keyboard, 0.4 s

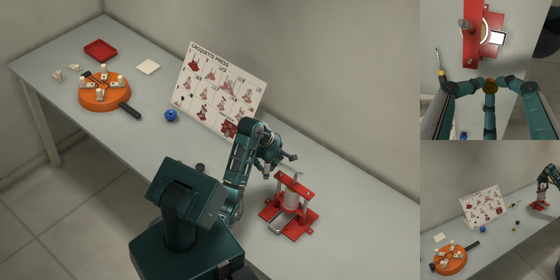R 173 1300 1067, 0 100 0, -91 0 -42, 23, tips 0 -19 152, 18 10 152, -17 10 152. Base. Camera 1537, -1 73 68, 100 1 0

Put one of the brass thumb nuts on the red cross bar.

> d41 w8 q12 x15 index -1 -1 -1 middle 2 0 -1
